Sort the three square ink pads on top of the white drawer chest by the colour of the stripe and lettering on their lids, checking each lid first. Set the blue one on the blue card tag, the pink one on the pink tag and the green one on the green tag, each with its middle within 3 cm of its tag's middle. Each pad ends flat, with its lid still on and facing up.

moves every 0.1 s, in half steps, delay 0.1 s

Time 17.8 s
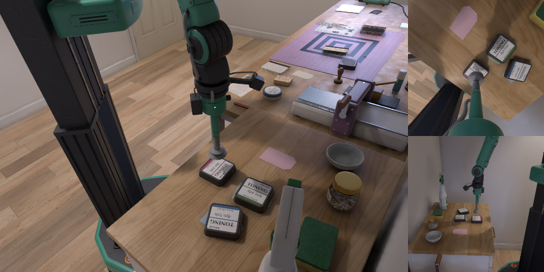C540 R500618372500600500508500400040e474478398

hold
hold
hold
R498496502
R496496502
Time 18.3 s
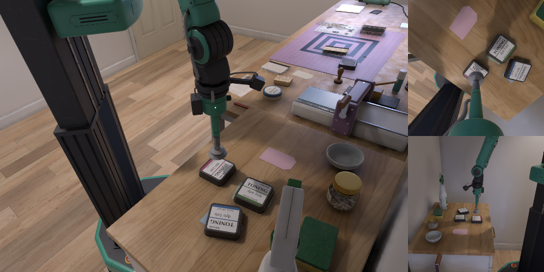C540 R500618372500600500508500400040e474478398

hold
R498500502
hold
R500502502500500500460
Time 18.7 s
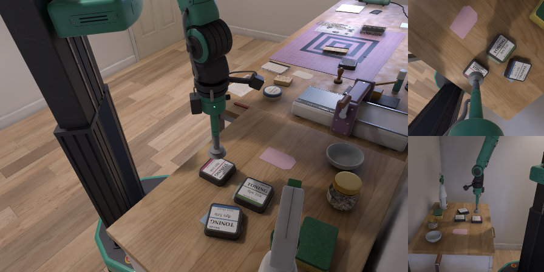C540 R500618372500600500508500400040e474478398

R498522502
R498546502
R498556500
R498550500
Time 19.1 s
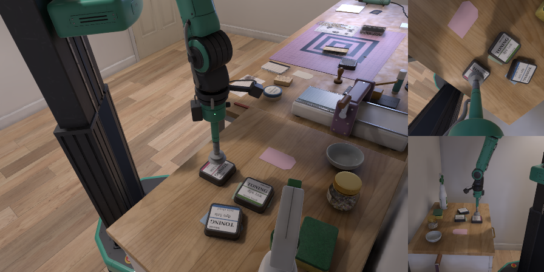C540 R499625372500600501508501400000e476484396

R498536500
R500522502
R500510502
R500508500
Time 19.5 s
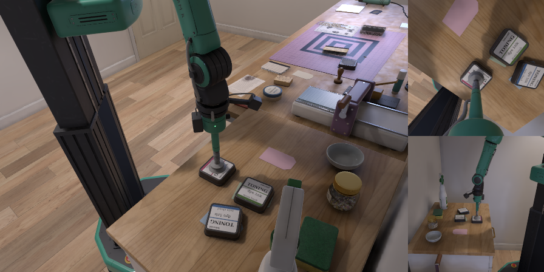C540 R499630372501600500508500400000e477489395

hold
hold
R502484500
R504460500
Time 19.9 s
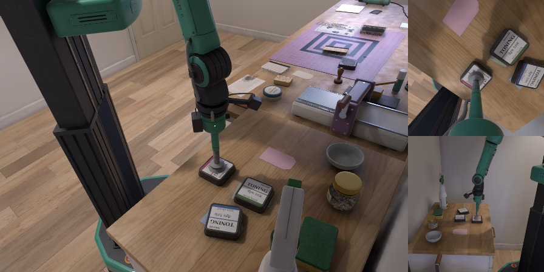C540 R499628372501600500508500400000e476488395

R520436502
R538432508
R566448513
R586476515
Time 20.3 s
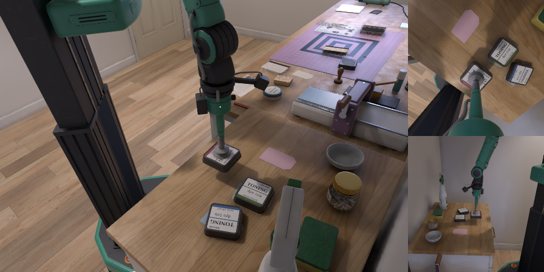C540 R506617374501600500508500400000e477479401

R598498519
R598504517
R596506519
R592506517
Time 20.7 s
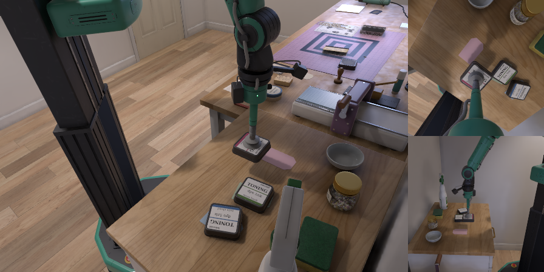C540 R526617379500600501508501400000e486485406

R582506515
R564504513
R538502506
hold
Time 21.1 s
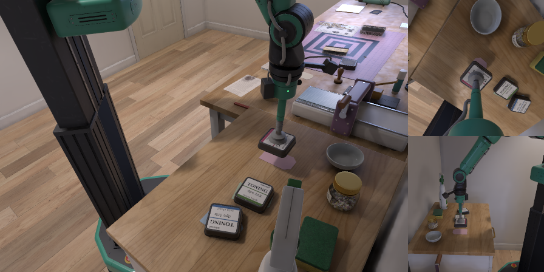C540 R539617382500600500508500400000e492491409

hold
hold
hold
hold
R504504496
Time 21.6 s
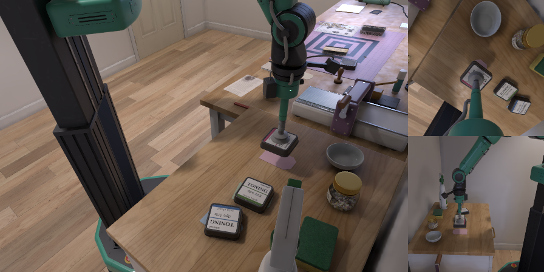C540 R539617382501600501508501400000e492491409

R506504496
R504504496
hold
hold
R502504498
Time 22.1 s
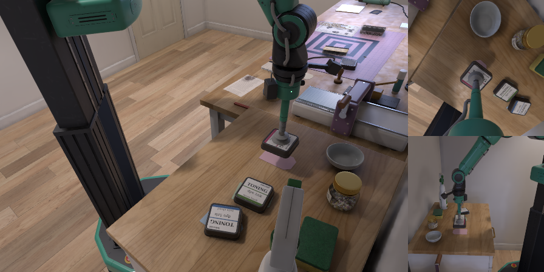C540 R539618381500600501508501400000e492492409

R504526500
R506548500
R504556500
R504548498
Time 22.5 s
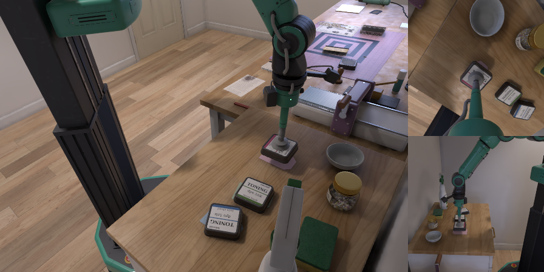C540 R540625382500600501508501400000e493499408

R502534498
R502522498
R504510498
hold
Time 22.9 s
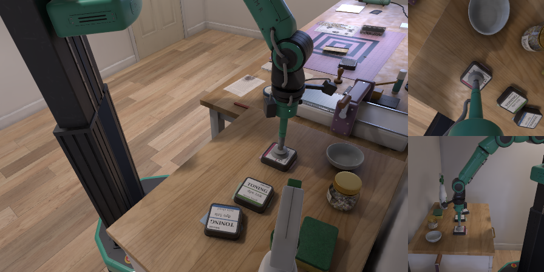C540 R540630382501600501508501400000e494503408

hold
R502504500500500500530
hold
hold
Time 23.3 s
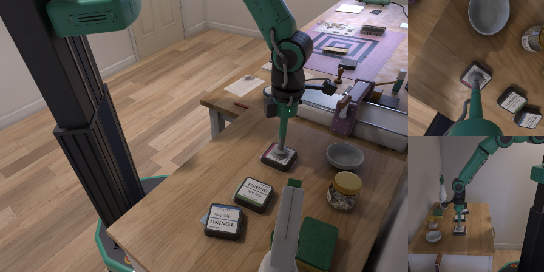C540 R540630382501600501508501400040e494503408

hold
hold
hold
R496486500
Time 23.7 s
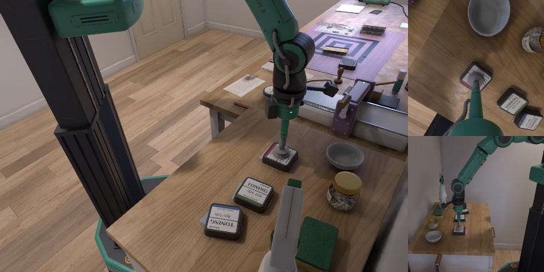C540 R540631382500600501508501400040e494502408

R496464500
R496438502
R490416506
R478408512
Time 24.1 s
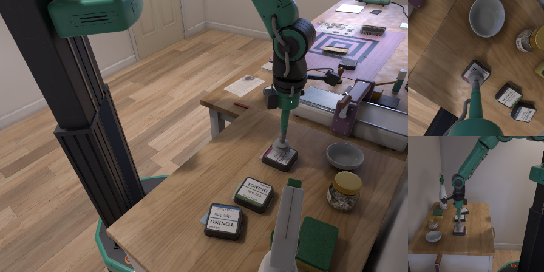C540 R540620382501600500508500400040e492492409

R466408518
R462420524
R466436522
R476458516
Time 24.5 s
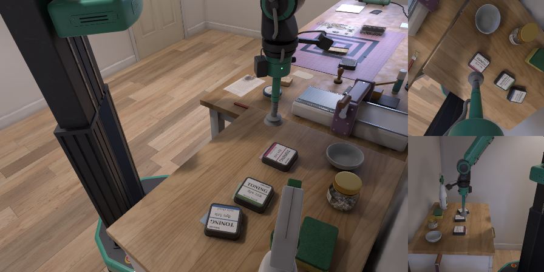C540 R533603386501600500508500400040e485475413

R486480506
hold
hold
hold
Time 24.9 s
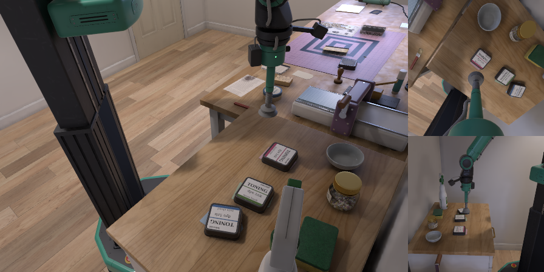C540 R531601387501600501508501400040e484473414

hold
hold
R496496502
hold
R496496502
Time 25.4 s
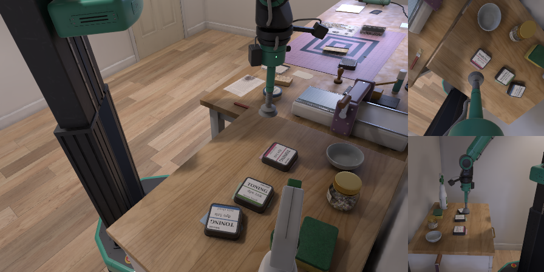C540 R531600387500600501508501400040e484473414

hold
Re508496498
hold
hold
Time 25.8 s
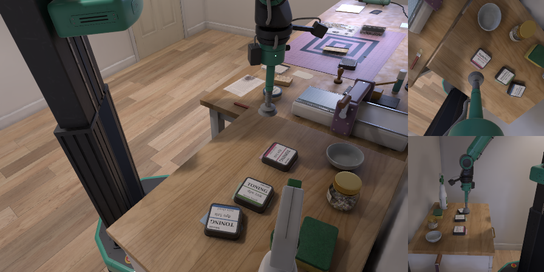C540 R531600387500600501508501400040e484472414

hold
hold
hold
hold
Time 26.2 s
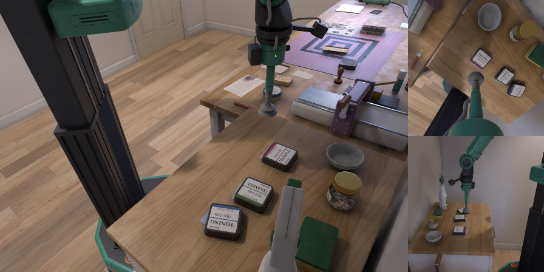C540 R531600387500600501508501400040e484472414

hold
hold
hold
hold
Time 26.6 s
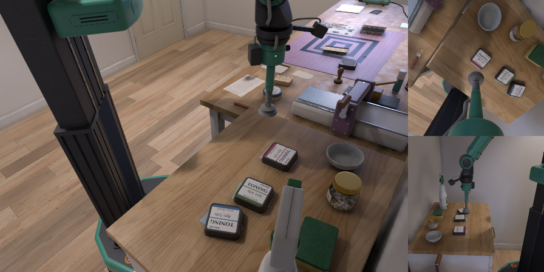C540 R531600387500600501508501400040e484472414

done
